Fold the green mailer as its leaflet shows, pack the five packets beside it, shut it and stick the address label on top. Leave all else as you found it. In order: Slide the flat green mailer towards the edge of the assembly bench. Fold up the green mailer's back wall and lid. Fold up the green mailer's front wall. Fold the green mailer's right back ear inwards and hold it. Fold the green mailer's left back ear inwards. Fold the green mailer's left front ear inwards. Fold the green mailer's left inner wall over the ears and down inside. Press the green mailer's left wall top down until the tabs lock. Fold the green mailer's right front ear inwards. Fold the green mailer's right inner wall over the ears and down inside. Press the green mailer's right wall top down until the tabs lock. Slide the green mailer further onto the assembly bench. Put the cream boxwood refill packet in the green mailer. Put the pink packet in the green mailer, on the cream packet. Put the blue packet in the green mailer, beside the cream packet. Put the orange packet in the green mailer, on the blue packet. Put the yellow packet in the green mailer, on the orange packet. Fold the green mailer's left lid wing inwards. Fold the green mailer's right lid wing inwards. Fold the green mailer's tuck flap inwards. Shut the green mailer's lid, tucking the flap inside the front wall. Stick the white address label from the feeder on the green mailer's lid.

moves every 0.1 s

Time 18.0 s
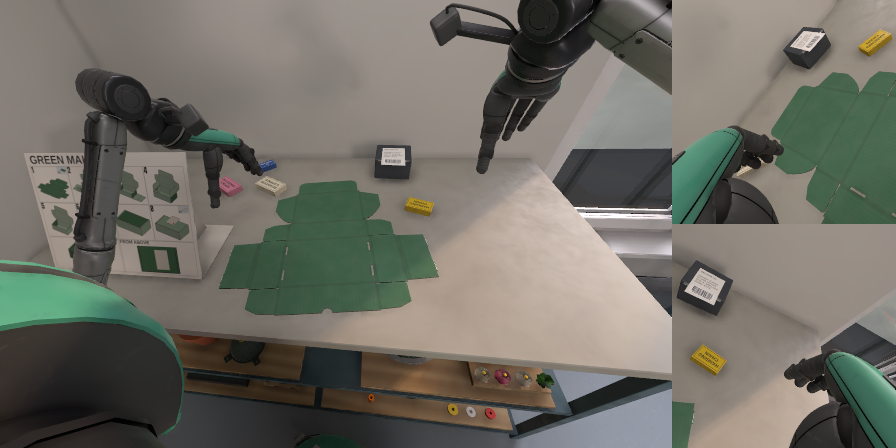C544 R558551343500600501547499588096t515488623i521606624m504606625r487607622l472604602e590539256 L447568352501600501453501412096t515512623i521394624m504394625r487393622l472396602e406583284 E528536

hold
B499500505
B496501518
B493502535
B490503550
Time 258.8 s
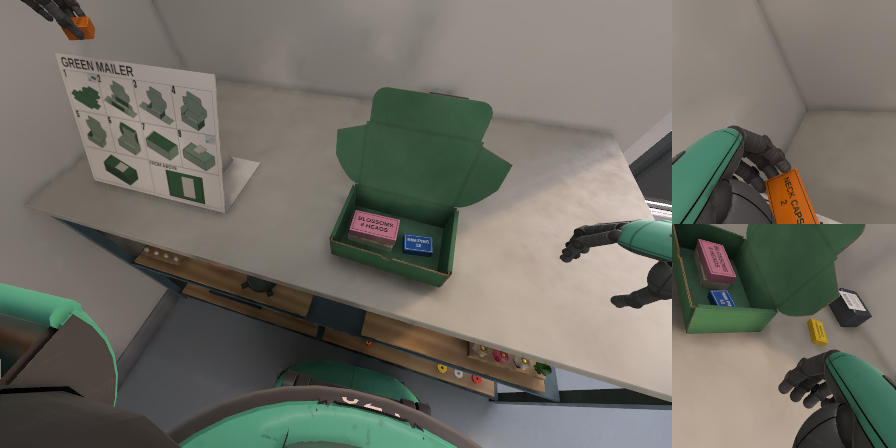C556 R594591285500600500462500592063t515508624i521586626m504586625r487586622l473588609e603577188 L377539396517596521543512411060t515494625i521419626m504419625r487424621l473422609e387517282 E512548

hold
Re500500500 Le500510503
Re500500500 Le501512504
Le502512504
Le502510503
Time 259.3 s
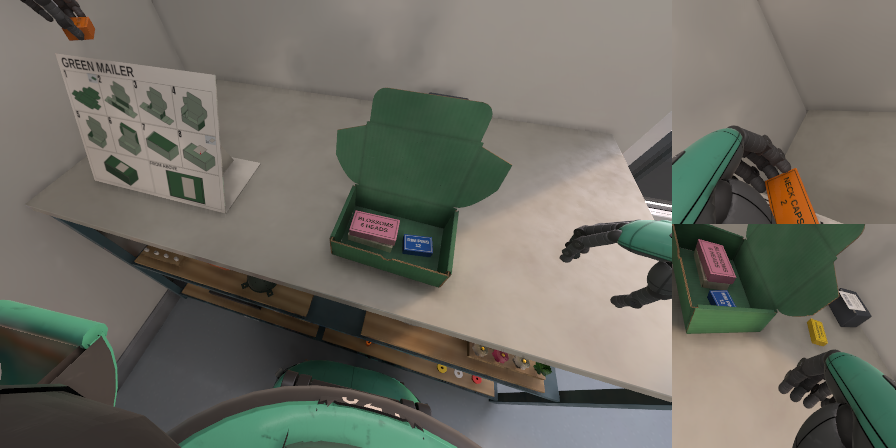C556 R594591285500600500462500592063t515508624i521586626m504586625r487586622l473588609e603577188 L377539396517596521543512411060t515494625i521419626m504419625r487424621l473422609e388523284 E512548

Le502510503
Le503511505
Le504513505
Le504512505
Le504511504
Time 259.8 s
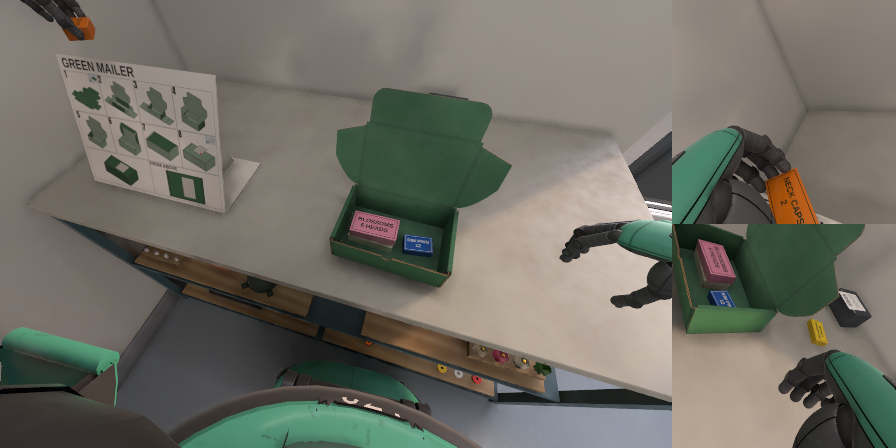C556 R594591285500600500462500592063t515508624i521586626m504586625r487586622l473588609e603577188 L377539396517596522543513411060t515494625i521419626m504419625r487424621l473422609e389529286 E512548

L501500500e505511507
Le506512507
Le507512508
Le509513509
Le509511509
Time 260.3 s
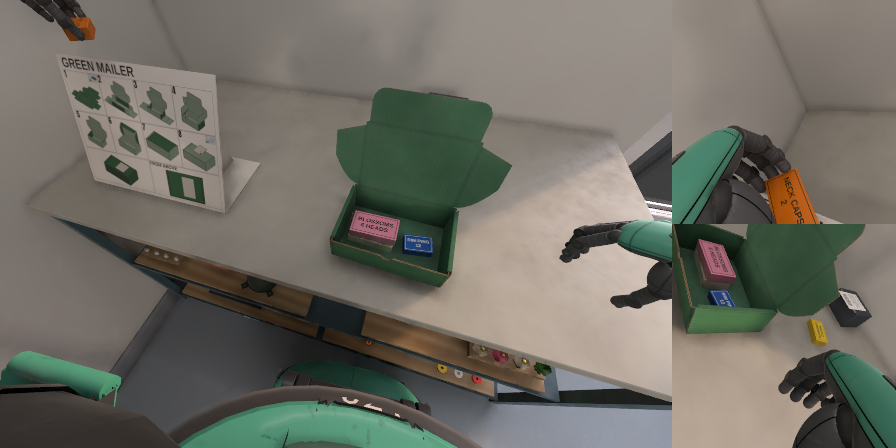C556 R594591285500600500462500592063t515508624i521586626m504586625r487586622l473588609e603577188 L377539396517596522543513411060t515494625i521419626m504419625r487424621l473422609e392535290 E512548

hold
hold
hold
L512500489500506500500
L525500477500512500500
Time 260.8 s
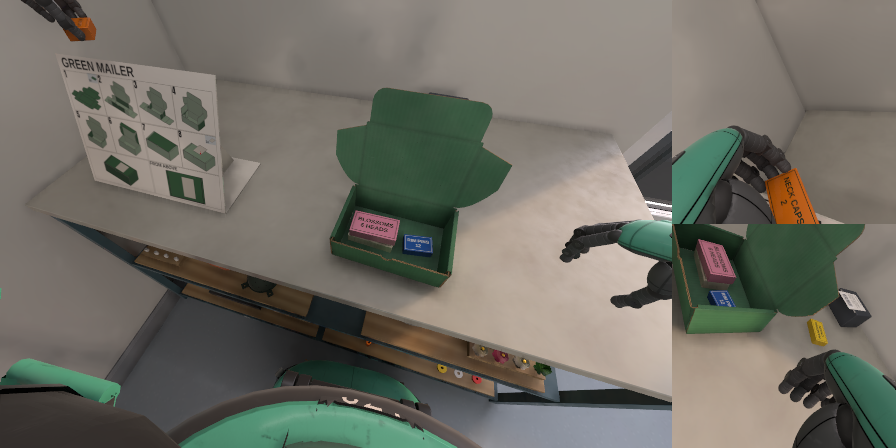C556 R594591285500600500462500592063t515508624i521586626m504586625r487586622l473588609e603577188 L378540395517596521541513410060t515494625i521419626m504419625r487424621l473422609e392538289 E512548

L537500465500518500500e478517471
L545499458500521500500e476512465
L550501456499523500500
L553503457499524499500t502483499
L555506460499524499500
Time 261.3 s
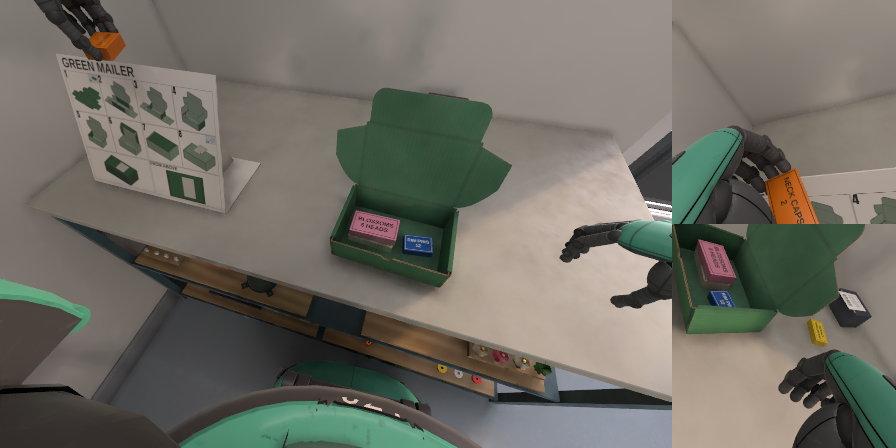C556 R594591285500600500462500592063t515508624i521586626m504586625r487586622l473588609e603577188 L401541374522596514506513401060t515494625i521419626m504419625r487424621l473422609e380542272 E512548

L557508463499522499500
L559511467499520499500
L560514470499518499500
L561516473499517499500
L561517474499517499500
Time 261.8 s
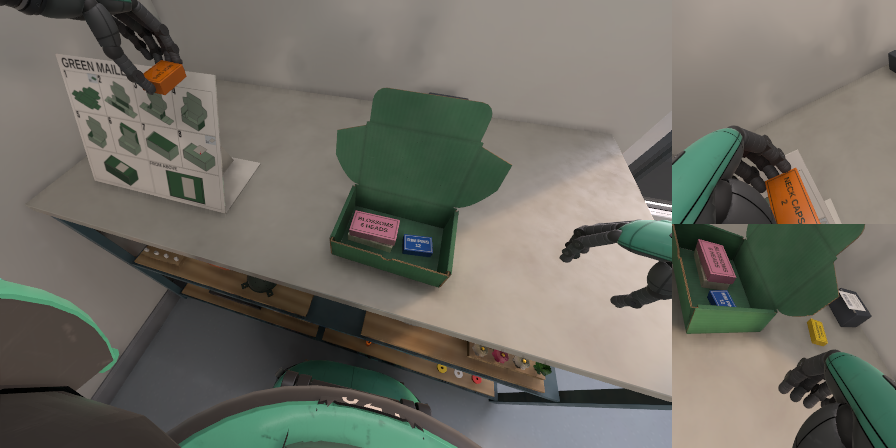C556 R594591285500600500462500592063t515508624i521586626m504586625r487586622l473588609e603577188 L431547357525597506472513405060t516494625i521419626m504419625r487425621l473422609e378545265 E512548

L561518475499517499500
L561519476499516499500
L561521477499514499500t499483499i500510499
L561522477499510499500
L561523478500505499500
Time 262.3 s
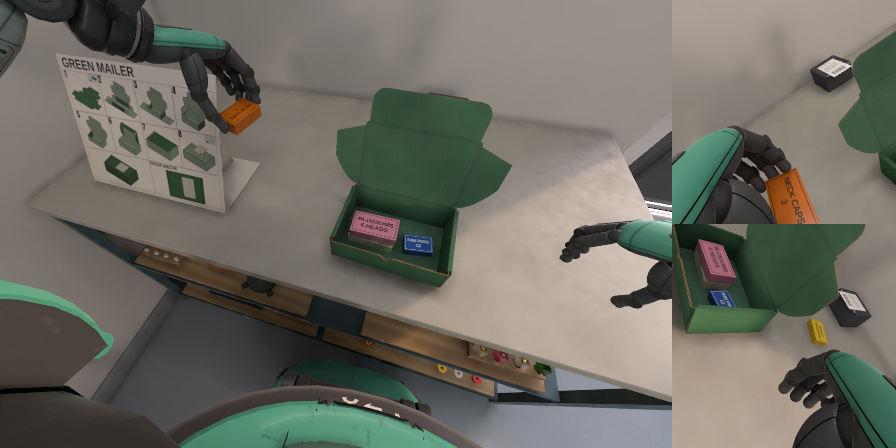C556 R594591285500600500462500592063t515508624i521586626m504586625r487586622l473588609e603577188 L462558344526597498449511415060t516494625i522419626m504419625r487425621l473422609e383552272 E512548

R500500502500499500500t500497500i500503500m500503500r500503500 L561524477
R501502514501496499500t500492500i500508500m500509500r500509500l500505499 L560526477
R502504529503492499500t500486500i500514500m500514500r500513500l500509497 L559526478500499500500
R502506544504488498500t501485499i500512500m500515500r500515500l500512495 L559527479
R502507554505485498500l500510495 L559527479500499499500
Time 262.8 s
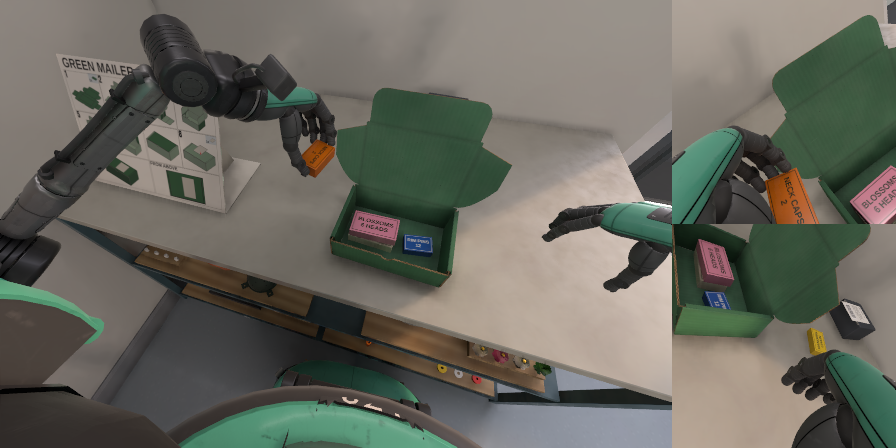C556 R595592296502600503452498588090t515495624i521599626m504599625r487599622l472597606e609574196 L494571332526597498449512415060t515494625i522419626m504419625r487425621l473422609e398566283 E512548

R502507558506483498500i500504499e517490552 L558528479500499499500
R501507559506483498500t500498500e505500556 L558528479500498500500
R497507559505486498500e494508559 L558528481501496500500
R492507559505490498500 L558529482501494500500
R487507558504493499500 L557531484500493500500
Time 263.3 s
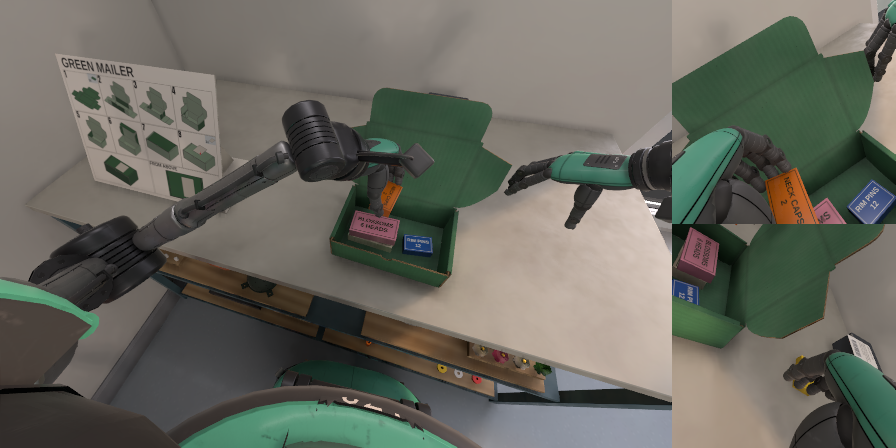C556 R594596326504599510431495572096t515490624i521603625m504603625r487604622l473601604e611573226 L524586321526596499454512412060t515494625i522419626m504419625r487425621l473422609e422579289 E512548

R484506558503494499500l499502499 L554533486500493500500
R483505558503494499500 L540539490501495500500
R482505558503495499500 L524543493501497500500
R481505557503495499500 L509542497t501483499
R481505556503495499500 L501536500
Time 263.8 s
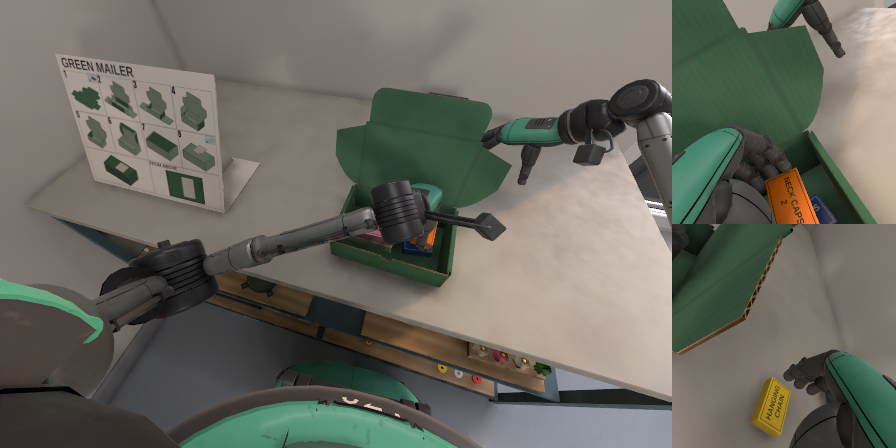C556 R587600356504599514424494565096t515490624i521603625m504603625r487604622l472602604e599571255 L542605317526597502461512409060t515494625i522419626m504419625r487425621l473422609e438587285 E512548

R484504546503496499500 L498526501
R488503533502497499500 L498516500t501487500i500507499m500505499e494502497
R494502517 L499508500t500496500i500502500m500502500
R497500506 Lt500501500i500499500m500499500r500499500l500499500
Lt500501500i500499500m500499500r500498500l500498500
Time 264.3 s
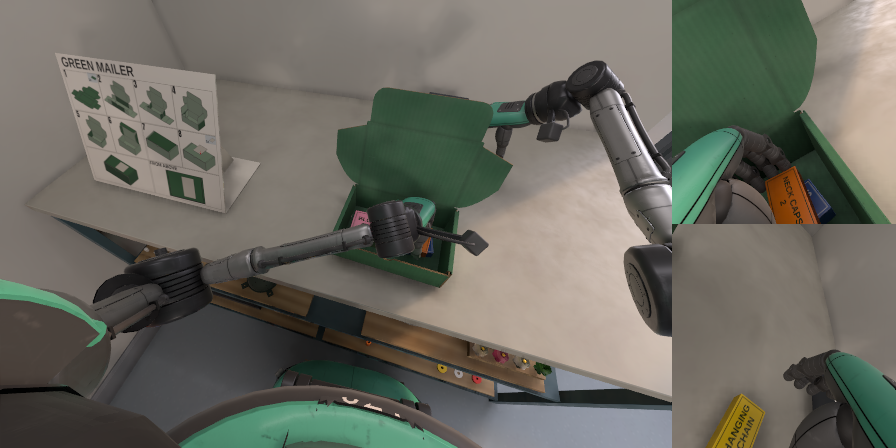C556 R582601371504599516421493561096t515490624i521603625m504604625r487604622l472602604e589563269 L542613317527596502461512409062t515495624i522418625m504418625r487424621l473422609e436588283 E512548

Lt500502500i500498500m500498500r500497500l500497500
Lt500502500i500498500m500498500r500497500l500497500
Lt500505500i500493500m500493500r500493500l500493500
R500499500 Lt500504500m500493500r500488500l500492500
Lt500501500i499495500r500488500l500492500
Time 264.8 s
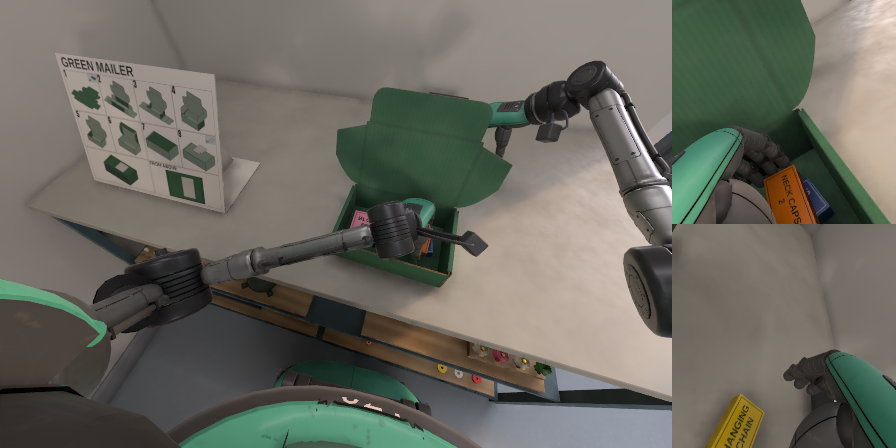C556 R582601371504599516421493561096t515490624i521603625m504604625r487604622l472602604e589563269 L542614317526596502461512409074t515500625i522411625m504411625r487416622l473414609e436588283 E512548

Lt500498500
L500498500r500497500l500496499
L500490500
L500482500
L500486499
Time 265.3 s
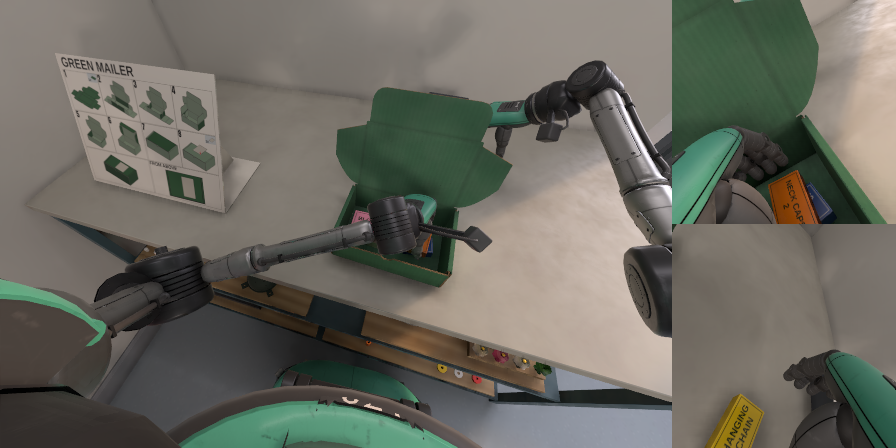C556 R582601371504599516421493561096t515490624i521603625m504604625r487604622l472602604e589563269 L542610317526596502461512409074t515498624i521409625m504410625r487409622l473408608e437588284 E512548

hold
L500499500
hold
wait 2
R500508502 L500485500
R500517503 L498469501t500497500i500502500m500503500r500503500l500503501
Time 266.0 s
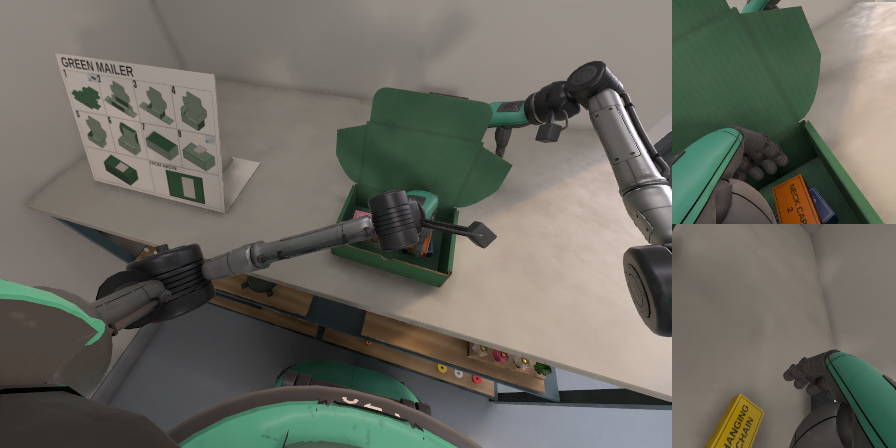C556 R582602372504599516421493561096t515490624i521603625m504604625r487604622l472602604e589563269 L542607317526596502461512409074t515498624i521409625m504410625r487409622l473408608e437587284 E512548

R500525504 L487459504500504503500t500495500i500505500m500505500r500505500l500504501e498485516
R500528504t500501500i500499500m500499500r500499500 L473458507500508508500r500505500l500504501e487479520
R499527503 L459466510501512512500t499499500i500501500m500501500e475476518
R499524501t500502501i500498501m500498500r500498500l500499501 L449476512501515514500t500493500i500503500m500502500r500506500l499503499
R500518499 L444483514500517515500t500496500i500505500m500505500r500505500l499499499
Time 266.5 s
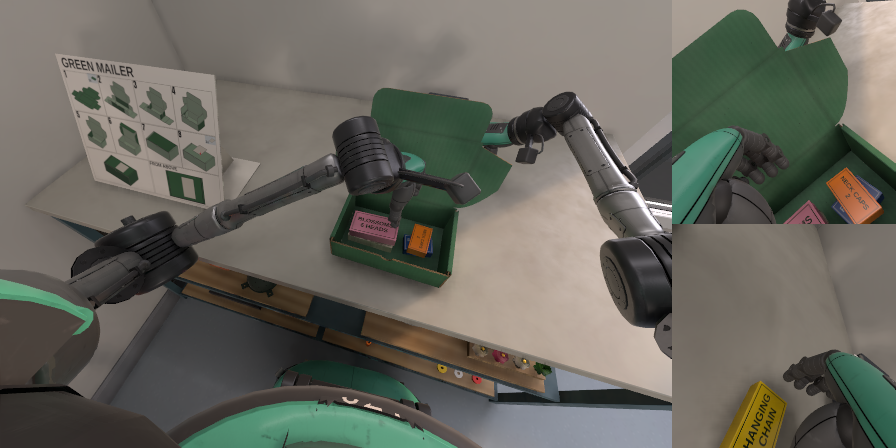C556 R582616373504599516421493561096t515491624i521602625m504603625r487603622l472602604e584563272 L526589321512599501446507416065t515493625i521414625m504414625r487415622l473415610e428578292 E512548

R500513499t500505500i500495500m500497500l500498501 L443485515500518513500t500491500i500510500m500510500r500505500l499504499
Rt500505500i500496500m500495500r500496500l500498501 L442488517500518508500t500498500i500501500m500501500r500504500
Ri500497499m500495500 L441489519500518503500t500490499i500504500m500501500r500505500l500505500
R500494500i500496500m500495500r500496500 L441490520500517500500t500498500i500504500m500503500l500501500
R500489500t500502499i500495500m500495500r500496500l500499501 L443491520500517500500t500496500i500505500r500503500l500503500
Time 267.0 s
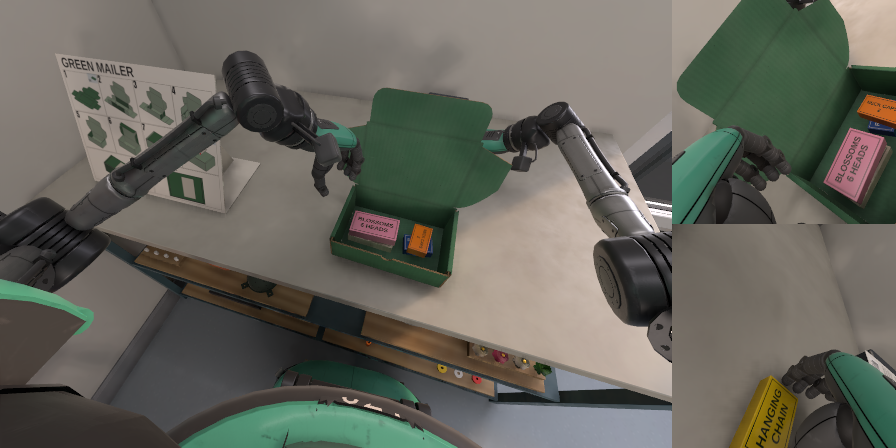C556 R582618373504599516421493561085t515497625i521596625m504596625r487598622l472599605e583564272 L496583330500600501422500437047t515483624i521422626m504420625r487423622l473420610e403566287 E512548

R500479500t500504500i500495500m500495500r500496500 L454493517499514500500i500503500m500505500
R501474500t500506500i500495500m500495500r500496500l500498501 L467494512499510500500t500494500i500503500m499500500
R501481499t500506500i500495500m500495500r500496500l500495502 L483497506500505500500t500499500i500501500m500501500
Rt500505500i500495500m500495500r500496500l500495502 L494499502m500501500
Rt500505500i500495500m500495500r500496500l500495502
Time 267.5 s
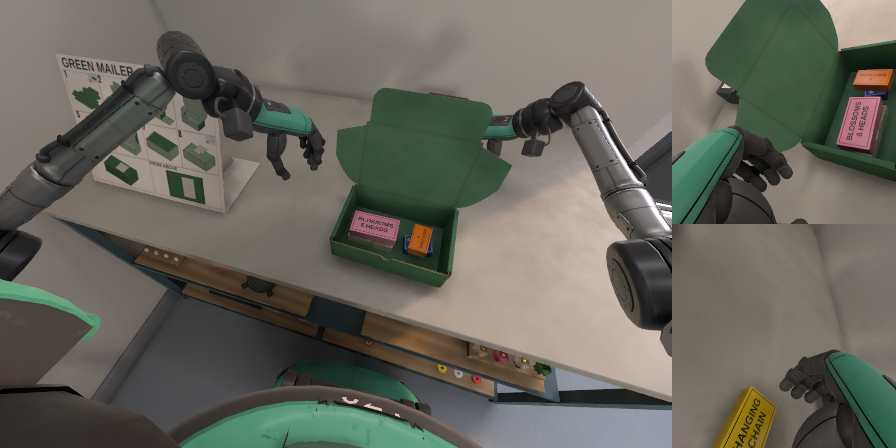C556 R582610373504599517421493561070t515504624i521588625m504589625r487592622l473592608e586563271 L481581336500600501413500450041t515481624i521426626m504424625r487424622l472422610e393560281 E512548

Rt500505500i500495500m500495500r500496500l500494501
Rt500505500i500495500m500495500r500496500l500495500
R500499500t500505500i500495500m500495500r500496500l500497500
Rt500505500i500495500m500495500r500496500l499501499
R500499501t500504500i500495500m500495500r500495500l499503498
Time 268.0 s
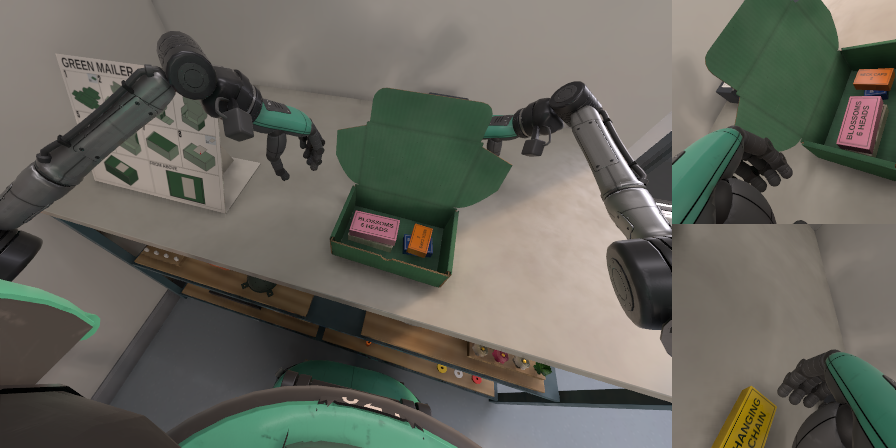C556 R582610373504599516421493561055t515511624i521580625m504581625r487586622l474582611e586563271 L481581336500600500413500450041t515482624i521425626m504425625r487424622l472422610e393560281 E512548

Rt500504500i500495500m500495500r500495500l499503498
R500499500t500504500i500495500m500495500r500495500l499508498
Rt500504500i500495500m500495500r500495500
Rt500504500i500495500m500495500r500495500
Rt500504500i500495500m500495500r500495500
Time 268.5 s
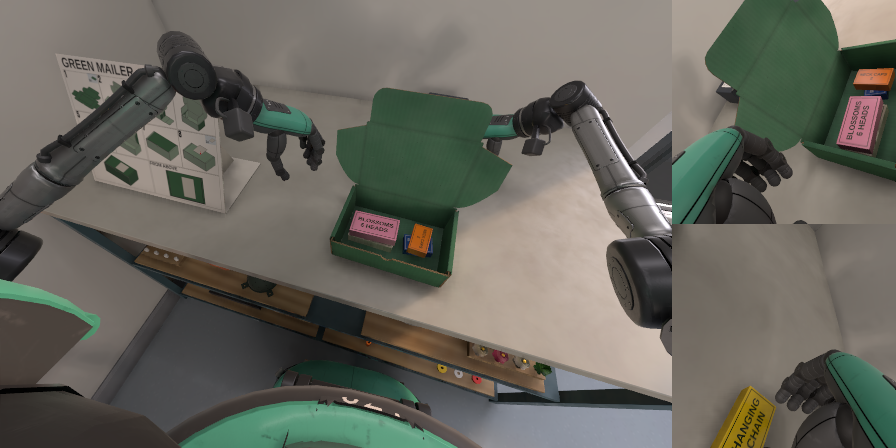C556 R582610373504599516421493561042t515517624i521573625m504573625r487578622l472590609e586563271 L481581336500600500413500450041t515482624i521425626m504425625r487424622l472422610e393560281 E512548

Rt500504500i500495500m500495500r500495500
Rt500504500i500495500m500495500r500494500
Rt500504500i500495500m500495500r500494500
Rt500504500i500495500m500495500r500494500
Rt500504500i500495500m500495500r500494500
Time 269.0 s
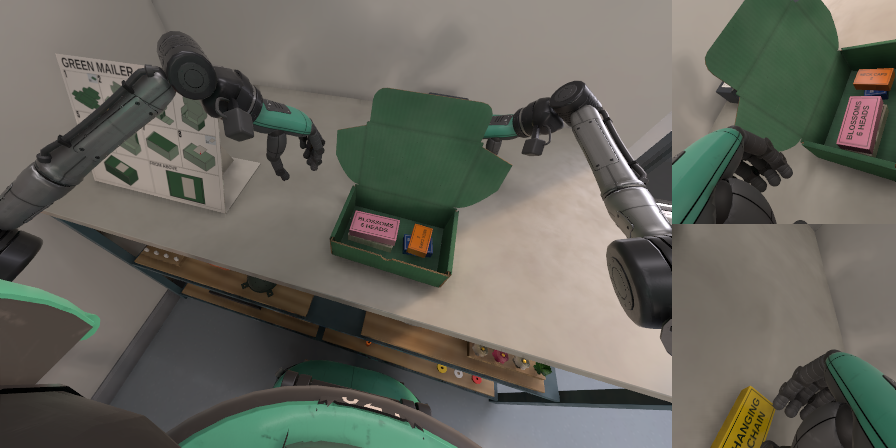C556 R582610373504599516421493561028t516522624i521565625m504566625r487570622l472590609e586563271 L481581336500600500413500450041t515482624i521425626m504425625r487424622l472422610e393560281 E512548

Rt499504500i500495500m500495500r500494500
Rt499504500i500495500m500495500r500494500
Rt500504500i500495500m500495500r500494500
Rt500504500i500494500m500495500r500494500
Rt500504500i500494500m500495500r500494500
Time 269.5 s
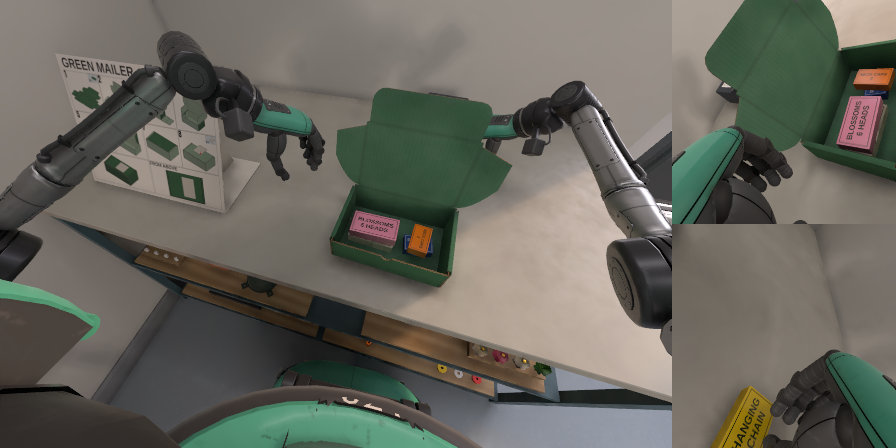C556 R582610373504599516421493561015t515528624i521558626m504558625r487561622l472590609e586563271 L481581336500600500413500450041t515482624i521425626m504425625r487424622l472422610e393560281 E512548

Rt500504500i500494500m500495500r500494500
Rt500504500i500495500m500495500r500494500
Rt500504500m500495500r500494499
Rt500504500
Rt500501500i500508500m500508500r500508500l500481502
